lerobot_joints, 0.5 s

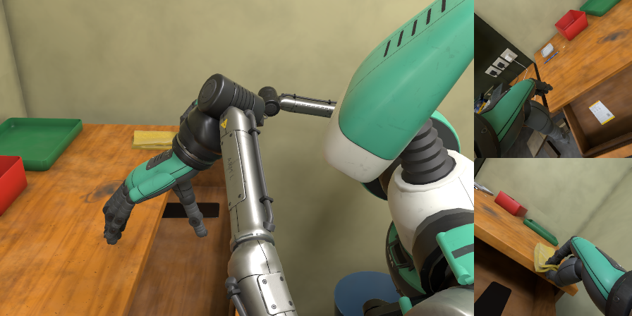R joints -27 66 62 120 69 -26 12, 594 -446 186, 63 5 -77, 77 5 63, 2, tips 15 32 125, 23 49 125, 7 50 126, -10 40 65, -21 40 58. L joints 132 41 -70 114 77 -101 69, 547 84 286, 0 0 -100, -100 0 0, 96, tips 15 12 123, 21 -106 124, 4 -106 125, -13 -107 122, -28 -104 102. Torso joints 37. Camera 405 631 684, 5 -89 -46, -100 -6 0
{"right_j1.pos": -27.3, "right_j2.pos": 66.3, "right_j3.pos": 61.7, "right_j4.pos": 120.4, "right_j5.pos": 69.1, "right_j6.pos": -25.6, "right_j7.pos": 12.4, "right_grip.pos": 2, "right_thumb_x.pos": 14.8, "right_thumb_y.pos": 31.9, "right_thumb_z.pos": 124.7, "right_index_x.pos": 23.2, "right_index_y.pos": 48.6, "right_index_z.pos": 125.1, "right_middle_x.pos": 7.2, "right_middle_y.pos": 50.0, "right_middle_z.pos": 126.0, "right_ring_x.pos": -9.6, "right_ring_y.pos": 40.2, "right_ring_z.pos": 64.6, "right_little_x.pos": -21.1, "right_little_y.pos": 39.6, "right_little_z.pos": 57.7, "left_j1.pos": 132.1, "left_j2.pos": 40.6, "left_j3.pos": -70.3, "left_j4.pos": 114.0, "left_j5.pos": 77.0, "left_j6.pos": -101.4, "left_j7.pos": 69.2, "left_grip.pos": 100, "left_thumb_x.pos": 15.1, "left_thumb_y.pos": 12.0, "left_thumb_z.pos": 123.1, "left_index_x.pos": 21.1, "left_index_y.pos": -105.7, "left_index_z.pos": 124.2, "left_middle_x.pos": 4.0, "left_middle_y.pos": -106.3, "left_middle_z.pos": 125.3, "left_ring_x.pos": -12.5, "left_ring_y.pos": -106.9, "left_ring_z.pos": 121.6, "left_little_x.pos": -28.1, "left_little_y.pos": -104.4, "left_little_z.pos": 102.2, "t1.pos": 37.4}

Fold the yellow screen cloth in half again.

{"right_j1.pos": -25.5, "right_j2.pos": 81.8, "right_j3.pos": 68.4, "right_j4.pos": 110.3, "right_j5.pos": 81.5, "right_j6.pos": -52.7, "right_j7.pos": 11.6, "right_grip.pos": 0, "right_thumb_x.pos": 15.8, "right_thumb_y.pos": 47.0, "right_thumb_z.pos": 120.7, "right_index_x.pos": 22.2, "right_index_y.pos": 43.6, "right_index_z.pos": 123.0, "right_middle_x.pos": 5.2, "right_middle_y.pos": 41.7, "right_middle_z.pos": 122.1, "right_ring_x.pos": -9.5, "right_ring_y.pos": 40.0, "right_ring_z.pos": 59.0, "right_little_x.pos": -20.9, "right_little_y.pos": 39.7, "right_little_z.pos": 53.5, "left_j1.pos": 132.1, "left_j2.pos": 40.6, "left_j3.pos": -70.3, "left_j4.pos": 114.0, "left_j5.pos": 77.0, "left_j6.pos": -101.4, "left_j7.pos": 69.2, "left_grip.pos": 100, "left_thumb_x.pos": 15.1, "left_thumb_y.pos": 12.0, "left_thumb_z.pos": 123.1, "left_index_x.pos": 21.1, "left_index_y.pos": -105.7, "left_index_z.pos": 124.2, "left_middle_x.pos": 4.0, "left_middle_y.pos": -106.3, "left_middle_z.pos": 125.3, "left_ring_x.pos": -12.5, "left_ring_y.pos": -106.9, "left_ring_z.pos": 121.6, "left_little_x.pos": -28.1, "left_little_y.pos": -104.4, "left_little_z.pos": 102.2, "t1.pos": 37.4}
